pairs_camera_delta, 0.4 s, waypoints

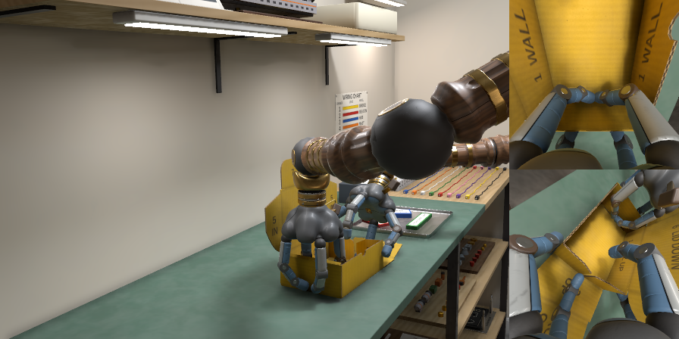R 247 188 1368, -44 75 -49, -81 -9 58, 150, tips 0 -86 179, 50 0 179, 0 83 178, -38 -6 180. L 128 250 1194, 4 99 17, 99 -6 16, 14, tips 0 13 172, 11 2 171, -1 -20 171, -21 0 172. Base. Camera 472, -3 -99 -17

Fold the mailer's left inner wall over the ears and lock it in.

R: position x=-2 y=+4 z=-2 rotation rx=-0.6 ry=-0.1 rz=+0.8 grip=-16 thumb thumb_x=+0 thumb_y=+0 thumb_z=+0 index index_x=+0 index_y=+0 index_z=+0 middle middle_x=-2 middle_y=-5 middle_z=+1 ring ring_x=-12 ring_y=+0 ring_z=+3 | L: position x=-2 y=+0 z=-2 rotation rx=-0.2 ry=+0.0 rz=+0.1 grip=-2 thumb thumb_x=+0 thumb_y=-2 thumb_z=-1 index index_x=-3 index_y=-2 index_z=-2 middle middle_x=+3 middle_y=+0 middle_z=+0 ring ring_x=+2 ring_y=+4 ring_z=-1
